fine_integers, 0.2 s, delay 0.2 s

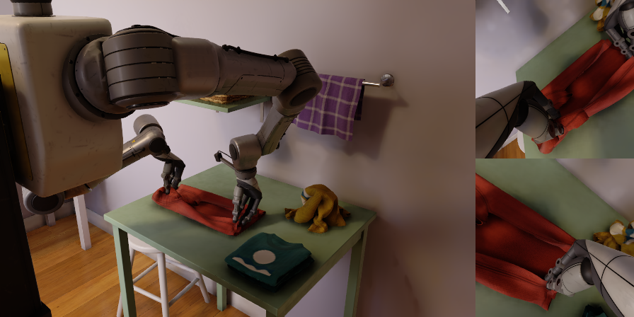R 561 -36 34, -50 0 -87, 87 1 -50, 0, tips 17 44 135, 27 54 136, 6 53 135, -11 51 131. L 509 211 77, -21 0 -98, -98 -1 21, 0, tips 16 -38 135, 25 -54 136, 4 -54 136, -11 -52 131. Base. Camera -283 -734 662, 72 59 -36, 64 -77 0
56078,-3587,3408,-19189,-19318,5149,0,1740,4421,13516,2694,5378,13558,607,5332,13531,-1112,5098,13118,50889,21055,7653,21178,-21072,-2268,0,1645,-3829,13503,2496,-5423,13575,406,-5398,13594,-1100,-5169,13142,0,0,0

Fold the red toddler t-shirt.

56298,-3592,3538,-19190,-19315,5151,59,2128,7657,11927,2017,3575,12692,554,4379,13002,-1113,5094,13119,52173,21104,7584,20918,-20819,-2708,0,1999,-7115,12027,2055,-3668,12748,543,-4336,13002,-1100,-5258,13146,-2,0,-1
